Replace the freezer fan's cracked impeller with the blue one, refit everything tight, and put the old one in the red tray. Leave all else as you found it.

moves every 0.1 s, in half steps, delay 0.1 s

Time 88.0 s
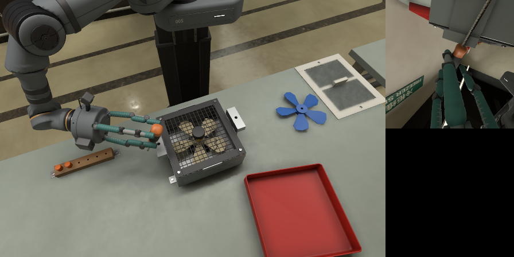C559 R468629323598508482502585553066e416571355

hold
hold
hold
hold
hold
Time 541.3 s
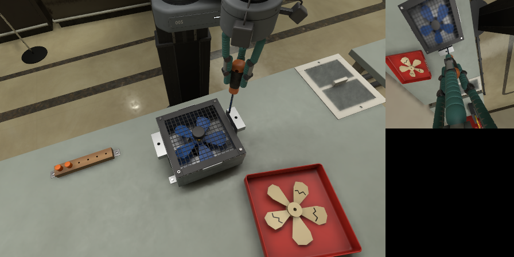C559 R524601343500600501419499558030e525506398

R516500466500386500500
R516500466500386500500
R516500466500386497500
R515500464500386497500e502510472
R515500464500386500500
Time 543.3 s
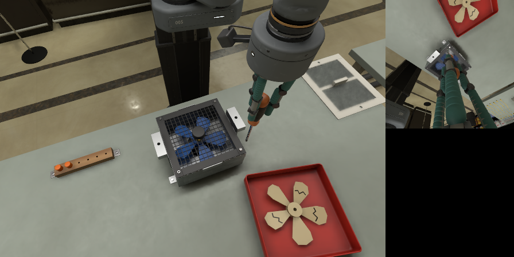C559 R532601321500600500546500411030e522510377

R486504492500422500500e491502492
R490502493500440500500
R496502496499462501500
R499502499499480501500
R497500500
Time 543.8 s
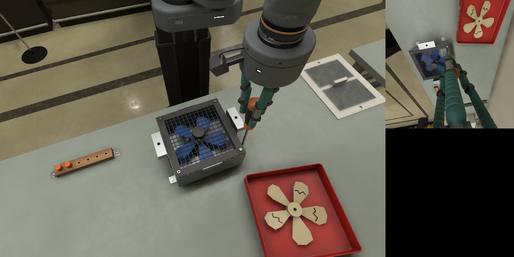C559 R529602320500600499581500442030e521510376

hold
R500498500
hold
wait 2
R500510500501500499500
R501522499
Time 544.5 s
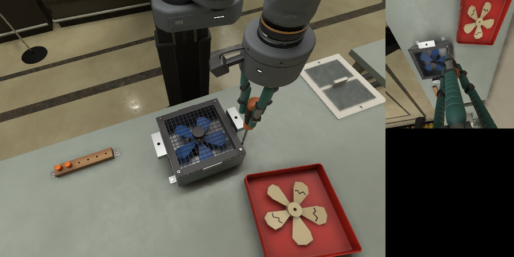C559 R529602320500600499581500442030e521510375

R500528497
R500524500
R500518503
R500514500
R500510500
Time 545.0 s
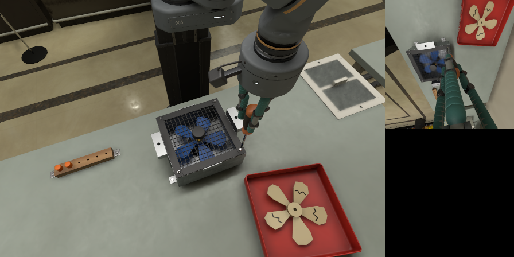C559 R529609320501600500581500442030e521512373

R500508500
hold
hold
hold
R501504501501548499500
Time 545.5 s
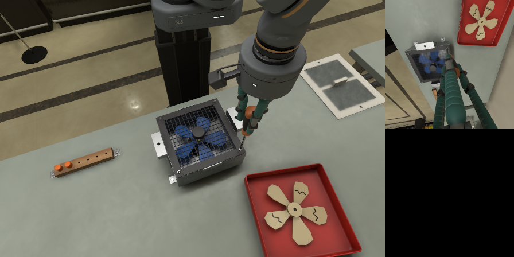C559 R529610319500600500581500442030e521512373

R501504501501596499500
R501502501501616499500
R501502501501618499500
R503502500501616499500
R503502500501616499500
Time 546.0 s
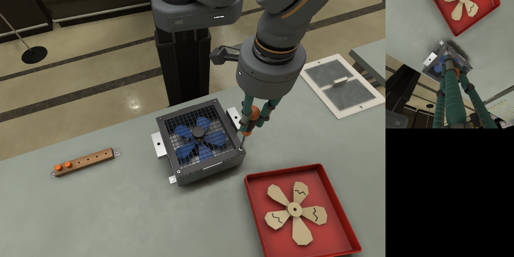C559 R529610320500600500507499400030e523513374

R503502500500618500500e513510507
R503502500500618500500
R503502500500618500500
R503502500499616499500
R501502499500616497500
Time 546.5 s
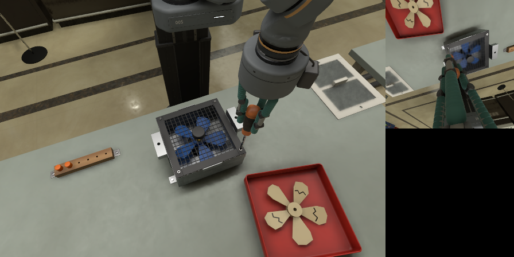C559 R530610320499600500415499448030e526515375

R501502499500618497500
R501502499500618500500
R501502499500616500500e507514504
R500502497499616499500
R500502497499618499500
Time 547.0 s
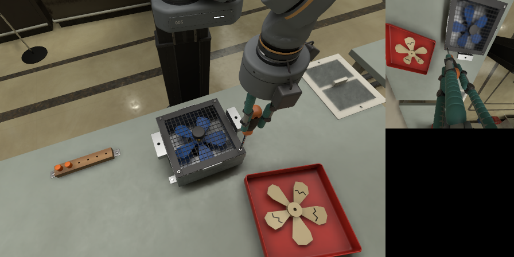C559 R530610319500600500414499551030e527518375

R500502497500618500500
R500502497500616500500
R499502499500616500500
R499502499500618500500
R499502499500618500500
